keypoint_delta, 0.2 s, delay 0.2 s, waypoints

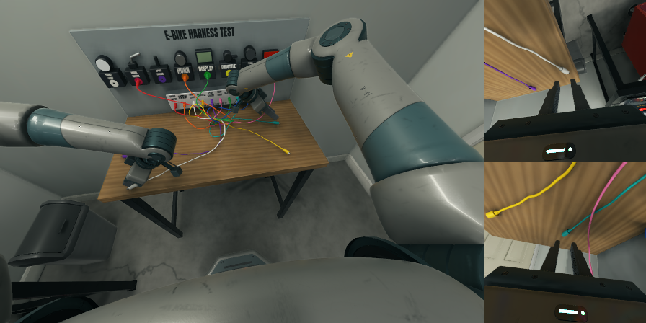R 153 493 643, 67 71 22, -30 0 95, 28. L -392 492 287, -71 71 3, -5 0 -100, 28. Base. Camera 556, 0 81 59, 100 0 0

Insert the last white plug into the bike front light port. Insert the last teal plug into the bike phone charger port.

R513533513500500476507500492 L485534510505500476495500494 B501500501
